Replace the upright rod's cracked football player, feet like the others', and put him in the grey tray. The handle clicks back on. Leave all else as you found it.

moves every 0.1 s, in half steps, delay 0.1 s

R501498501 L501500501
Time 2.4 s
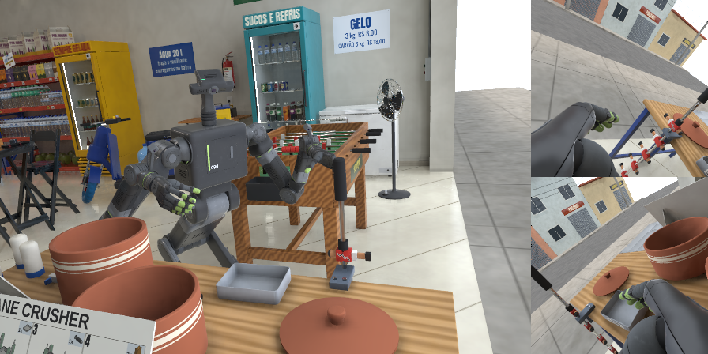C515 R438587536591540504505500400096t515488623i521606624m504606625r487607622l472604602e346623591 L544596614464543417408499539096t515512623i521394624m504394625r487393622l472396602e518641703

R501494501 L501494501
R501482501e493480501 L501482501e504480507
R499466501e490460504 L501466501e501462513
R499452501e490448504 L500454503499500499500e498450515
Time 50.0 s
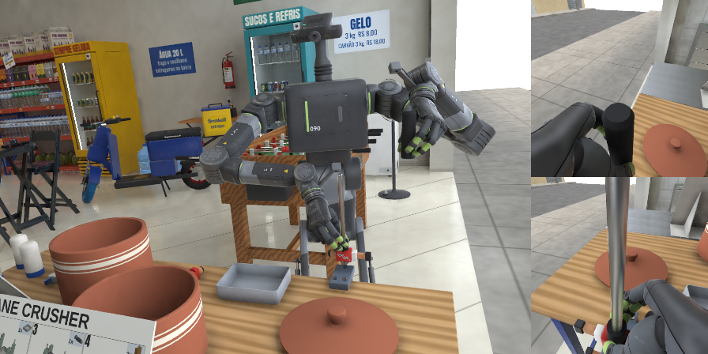C515 R542617500553582479463499407025t516525625i524564626m506566626r490540566l479539560e453570564 L580553482445581480467500594022t515474624i525438626m506434625r490457556l478458551e651563549

Rt499506500
Rt500501499i499498499m500498499
Rt501504499i499494499m500494499r500500499l500500499
R500498503t501508498i499491498m499492498r500500497l500500498
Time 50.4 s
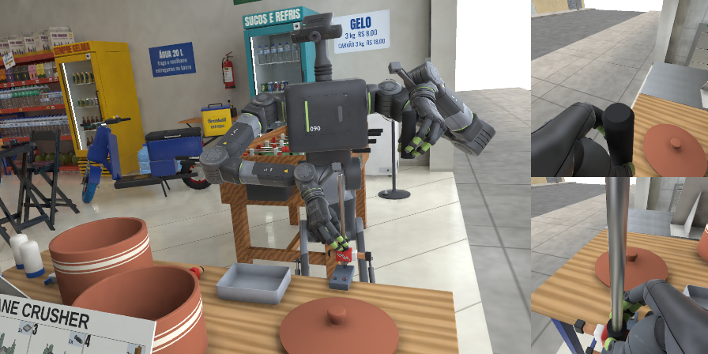C515 R542617500553582479464499407022t515528624i524564626m506566626r490540566l479539560e453570564 L580553482445581480467500594022t515474624i525438626m506434625r490457556l478458551e652563549

Rt501511497i499491498m499492497l501500497
R500494506r500500497
R500476506m500493497r500500497l501501497
R500454506r500500497
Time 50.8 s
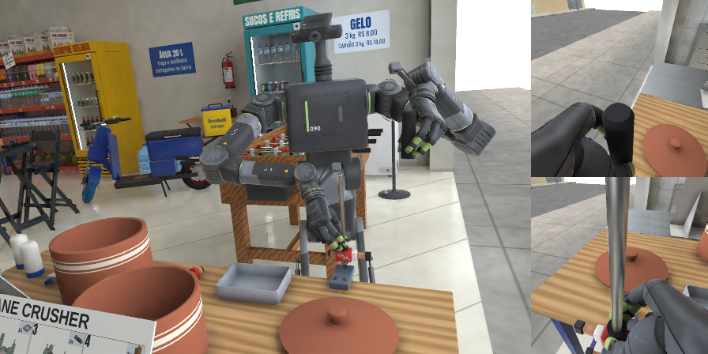C515 R542617500553582479463499407020t515529624i524563626m506566626r490540563l479539557e453570564 L580553482445581480467500594022t515474624i525438626m506434625r490457556l478458551e652563549

R500430503r500500497l500500498e492462485
R498418504r500500497l500500498e492454483
R498410504e492452483
R501412504t502510498r500501497l500501498e494456484
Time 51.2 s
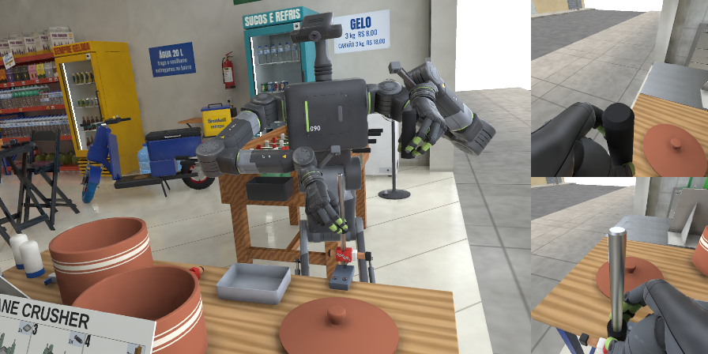C515 R542601500553582478463499407020t515529624i524562626m506565626r490540559l479540553e451562561 L580553482445581480467500594022t515474624i525438626m506434625r490457556l478458551e652563549

R500412503e497456484
R500412503e498454486
R501412504r499501499l500501499e501454486
R501410504e499454487
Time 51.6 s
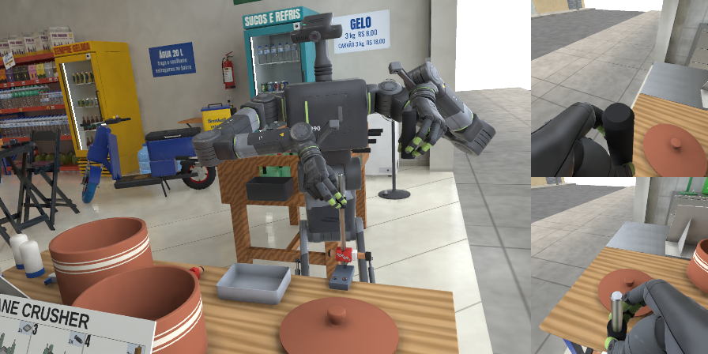C515 R542585500553582479463499407020t515529624i524563626m506565626r490541557l479541552e451555559 L580553482445581480467500594022t515474624i525438626m506434625r490457556l478458551e652563549

R500412506e502454487
R500412506r500502499e503452489
R501414504e506454489 L500496503
R500414503e503454492
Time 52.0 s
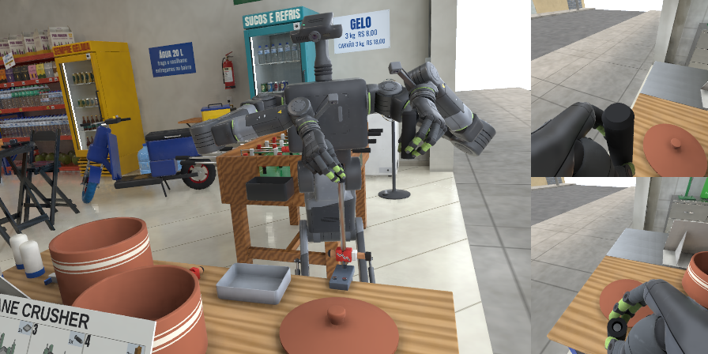C515 R542565500553582479464499407020t515530624i524563626m506566626r490543556l478542551e451542556 L580553482445581480467500594022t515474624i525438626m506434625r490457556l478458551e652563549

R498430504
R494448500
R478474490
R457490479
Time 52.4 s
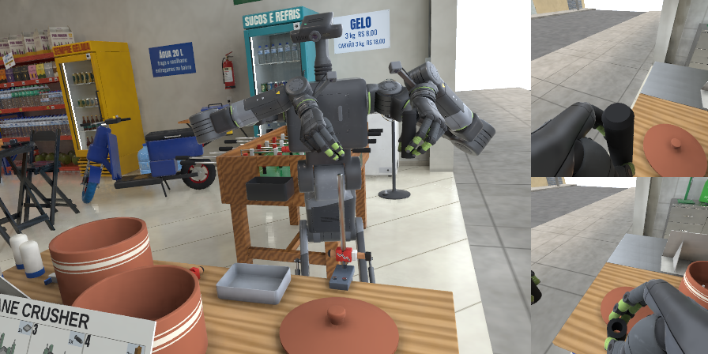C515 R541554499553582479464499407020t516529624i524562626m506565625r490543556l478542551e451537555 L581553482445581480467500594022t515474624i525438626m506434625r490457556l478458551e652563549

R435500469
R424506463500502500500
R423520459500506500500
R429536453499512499500e472516525
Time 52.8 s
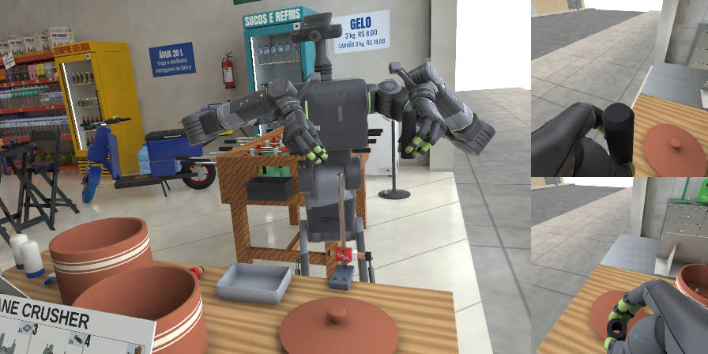C515 R527556491553582478462500408020t516529625i524562626m506565625r490543556l478542551e443539561 L580553482445581480467500594022t515474624i525438626m506434625r490457556l478458551e652563549

R436554450499516499500
R441562448500518500500
R443568449500520500500
R444568446500520500500
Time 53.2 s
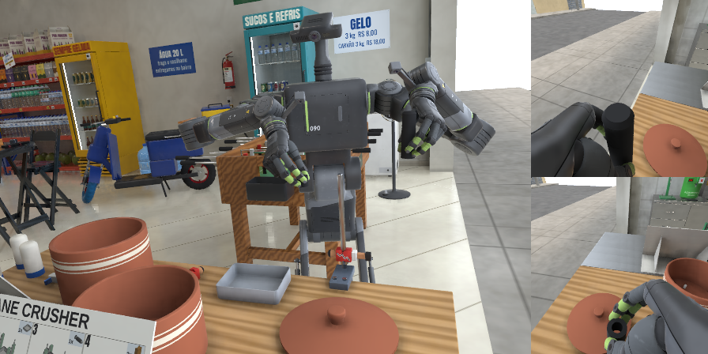C515 R514569480550582472451500413020t516529625i524562626m506565625r490543556l478542551e441545564 L580553482445581480467500594022t515474624i525438626m506434625r490457556l478458551e652563549

R446568449500520500500
R443568449499520501500
R443568449499520501500e512524495
R446566449499520499500e516522491
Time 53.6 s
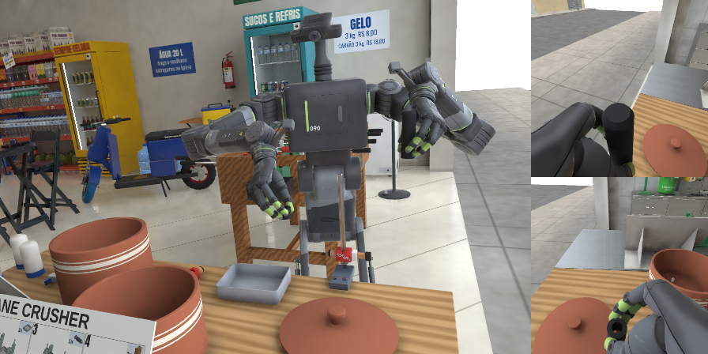C515 R503582469546582466440500420020t516529625i524562626m506565625r490543556l478542551e442550564 L580553482445581480467500594022t515474624i525438626m506434625r490457556l478458551e652563549

R446566446499520499500
R445568447499520501500
R446568449499520501500
R449570452499520501500
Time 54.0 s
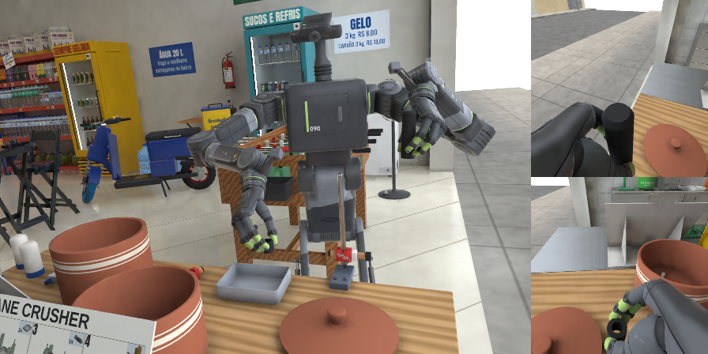C515 R490599456540582459429500430020t516529625i524562626m506564625r490543556l478542551e448557562 L580553482445581480467500594022t515474624i525438626m506434625r490457556l478458551e652563549

R457576458500516500500
R465586467500514500500e546532483
R479596479e546534488
R492594491497504500500t501511497m500495499e544538493
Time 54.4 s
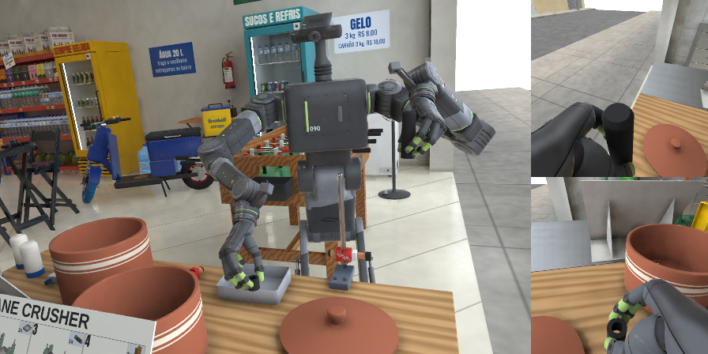C515 R482617448536582456422500437020t516529625i524562626m506564625r490543556l478542551e457564558 L580553482445581480467500594022t515474624i525438626m506434625r490457556l478458551e652563549

R499586501e540538494
R500566503
R501546501
R501528501
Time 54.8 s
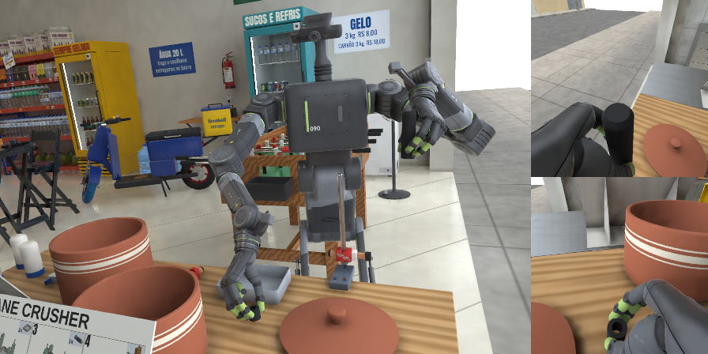C515 R482633448536582455422500437020t515529624i524562626m506565626r490543556l478542551e464570558 L580553482445581480467500594022t515474624i525438626m506434625r490457556l478458551e652563549

R501516501
R498514504
R500508503
hold
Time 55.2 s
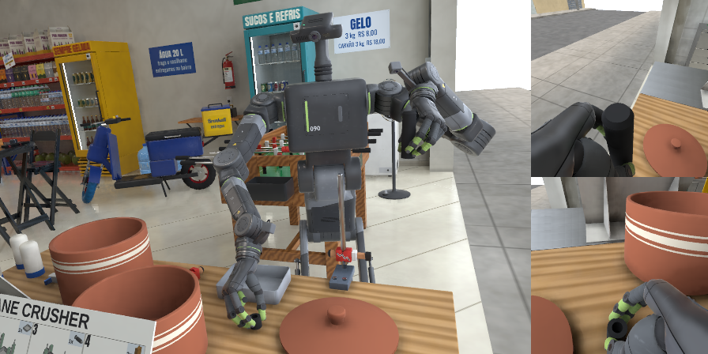C515 R482636448536582455422500437020t515529624i524562626m506565626r490543556l478542551e466572558 L580553482445581480467500594022t515474624i525438626m506434625r490457556l478458551e652563549

hold
R500498503
Rt501508498i499495498m500496498
R500496503t500503499i500498499m500498499
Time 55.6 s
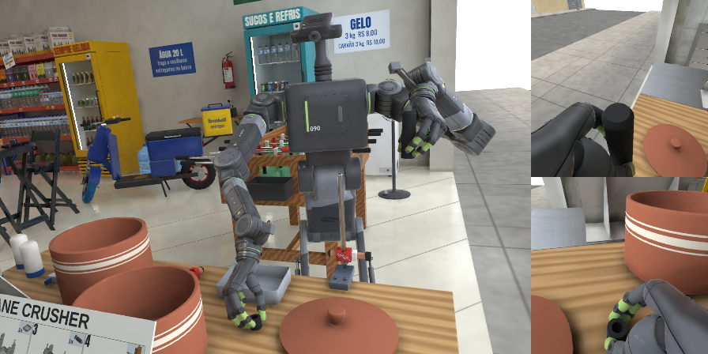C515 R482636448536582455422500437020t515529624i524562626m506565626r490543556l478542551e466572558 L580553482445581480467500594022t515474624i525438626m506434625r490457556l478458551e652563549

Rt500499500i500501500m500501500
Rt500499500i500502500m500502500
Rt500499500i500502500m500502500
Rt500498500i500503500m500503500
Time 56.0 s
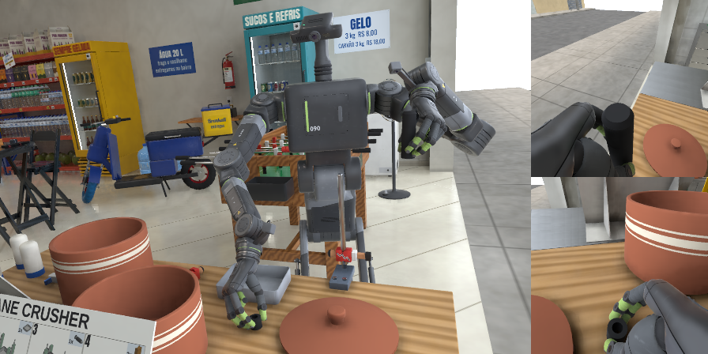C515 R482636448536582455422500437024t515527625i524564626m506567626r490543556l478542551e466572558 L580553482445581480467500594022t515474624i525438626m506434625r490457556l478458551e652563549

R499492501t500495500i500507500m500505500r500499501l500499501
R496474504t500490500i500512500m500510500r500499502l500499504
R495450507t500498500i499503500m500501500r500498506l500499503
R502428520500496500500t500496500i499504500m500503500r500499504l501499506
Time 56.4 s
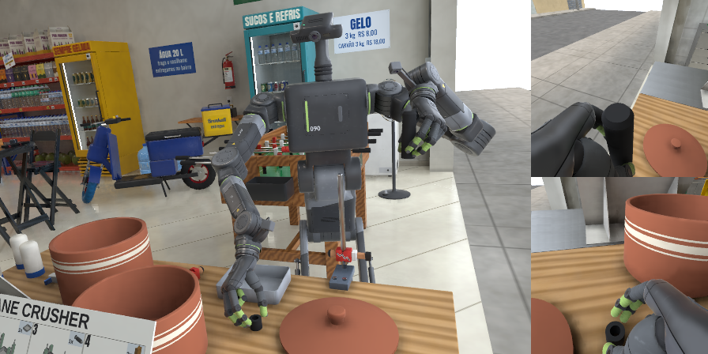C515 R481631448536582455422500438039t515520625i524573626m506574626r490542559l478540554e462570559 L580553482445581480467500594022t515474624i525438626m506434625r490457556l478458551e652563549

R515420535500492500500r500499507l501499504e437466519
R539434553500486500500t500492500i500508500m500508500l501499504
R561460569500482500500t500499500i500501500m500501500r500499503
R574480576501478499500t500495500i500505500m500505500r500500502
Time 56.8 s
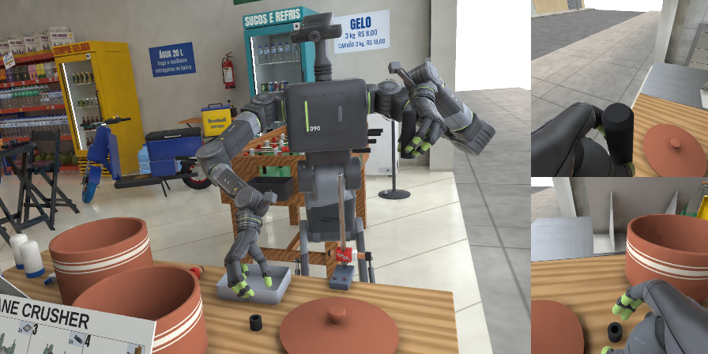C515 R489618458539582458427499431047t515516625i523577626m506578626r490540565l479539559e450566564 L580553482445581480467500594022t515474624i525438626m506434625r490457556l478458551e652563549

R575484578501478499500t500499500i500502500m500501500r500500501
R575486578500478500500t500495500i500506500m500506500e476500521
R575486578500478500500t500499500i500501500m500501500e481500517
R576486579501478499500t500496500i500504500m500504500e485500513
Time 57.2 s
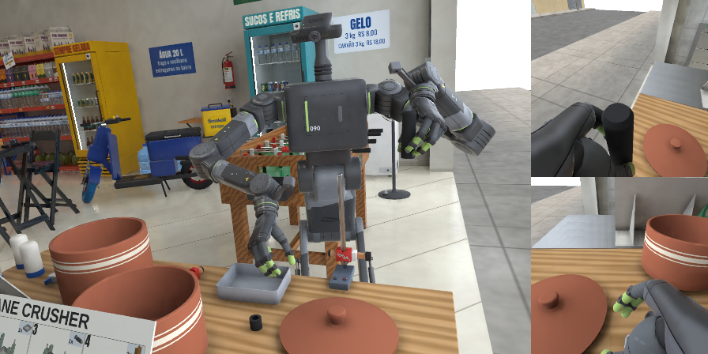C515 R504615474545582464439499421054t515513625i523581626m507581626r490540566l479539559e444566569 L580553482445581480467500594022t515474624i525438626m506434625r490457556l478458551e652563549

R576488579501478499500t500498500i500502500m500502500e491504511
R576486577500478500500t500497500i500503500m500503500e495504507
R576486577500476500500t500498500e500504503
R572486575500478500500t500498500i500502500m500502500e503506500
